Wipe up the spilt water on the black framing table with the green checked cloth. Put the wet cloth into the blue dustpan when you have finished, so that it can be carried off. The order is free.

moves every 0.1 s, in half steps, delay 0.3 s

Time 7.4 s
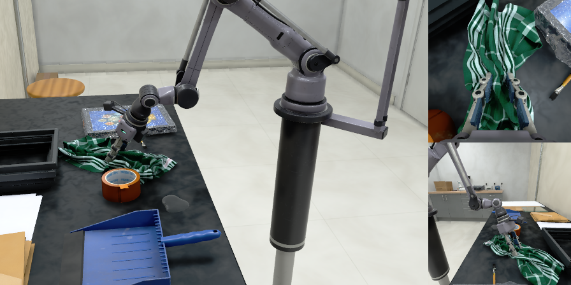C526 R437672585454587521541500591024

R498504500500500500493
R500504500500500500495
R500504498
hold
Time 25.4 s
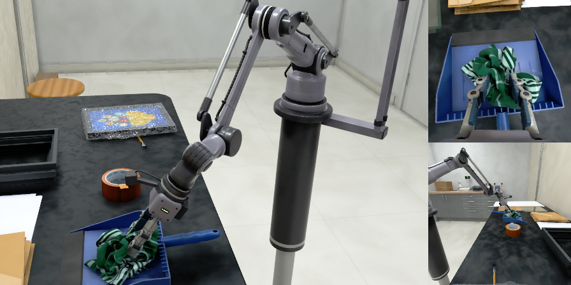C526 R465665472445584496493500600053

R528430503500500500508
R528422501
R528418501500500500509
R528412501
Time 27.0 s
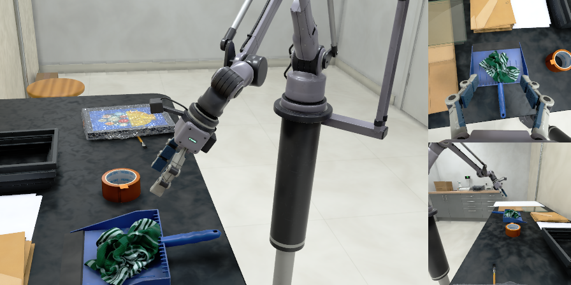C526 R477627473446584496493500600085

hold
hold
hold
hold
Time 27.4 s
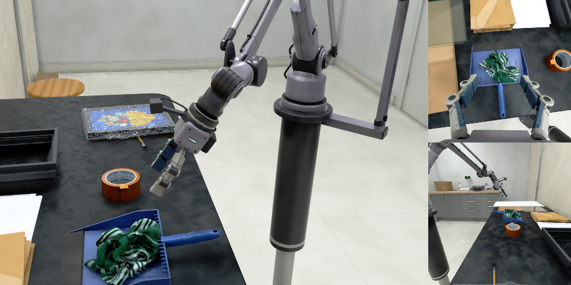C526 R477627473446584496493500600085

hold
hold
hold
hold
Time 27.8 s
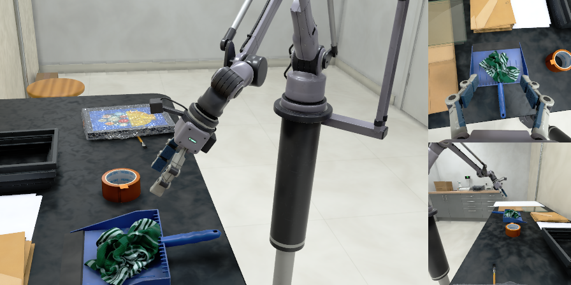C526 R477627473446584496493500600085

hold
hold
hold
hold
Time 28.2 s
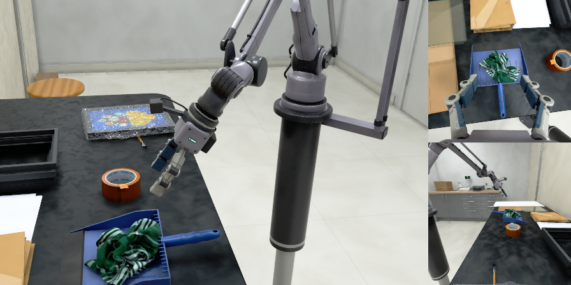C526 R477627473446584496493500600085

done
